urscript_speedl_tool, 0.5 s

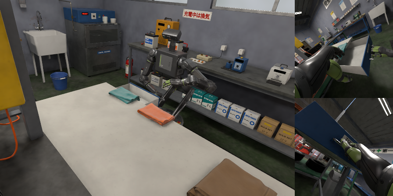R 42 903 1636, -72 37 -60, -28 -93 -24, 0, tips 64 96 79, 23 69 95, 5 65 96, -13 72 101, -30 56 81. L 235 663 1430, -44 88 20, 87 47 -15, 80, tips 15 1 124, 21 -93 125, 4 -94 125, -13 -95 122, -28 -96 107. Base. Camera 1549, 4 47 88, 100 -8 0

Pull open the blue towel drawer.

speedl(in_tool([-0.002, -0.009, -0.024, 0.00, 0.00, 0.00]), a=5) # right
rq_move(255) # right
set_thumb([0.000, 0.000, 0.000]) # right
set_index([0.000, 0.000, 0.000]) # right
set_middle([0.000, 0.000, 0.000]) # right
set_ring([0.000, 0.000, 0.000]) # right
set_little([0.000, 0.000, 0.000]) # right
speedl(in_tool([0.000, 0.000, 0.000, 0.00, 0.00, 0.00]), a=5) # left
rq_move(44) # left
set_thumb([0.000, 0.000, 0.000]) # left
set_index([0.000, 0.000, 0.000]) # left
set_middle([0.000, 0.000, 0.000]) # left
set_ring([0.000, 0.000, 0.000]) # left
set_little([0.000, 0.000, 0.000]) # left
set_base([0.000, 0.000, 0.000])
